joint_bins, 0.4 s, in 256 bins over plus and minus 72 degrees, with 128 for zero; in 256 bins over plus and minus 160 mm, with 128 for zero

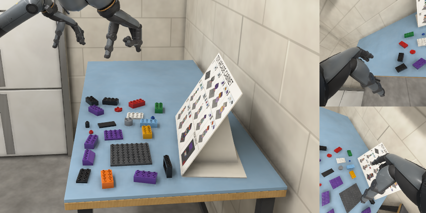R joints 2 135 -26 135 63 -18 70, 485 -363 327, 0 0 -100, 100 0 0, 71, tips 17 -13 122, 29 105 124, 6 44 81, -13 41 72. L joints 17 23 -31 123 6 -95 41, 526 121 249, 0 0 -100, -100 0 0, 96, tips 17 13 122, 29 -106 123, 6 -107 125, -18 -107 121. Torso joints 794. Base. Camera -115 -1295 617, 57 72 -39, 79 -61 2

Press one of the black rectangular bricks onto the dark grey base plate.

132 125 123 131 120 126 132 157 128 134 130 127 118 130 128 128 124 128 128 127 128 128 128 129 128 128 128 255 128 128 128 128 128 128 128 128 128 128 128 128 128 128 128 128
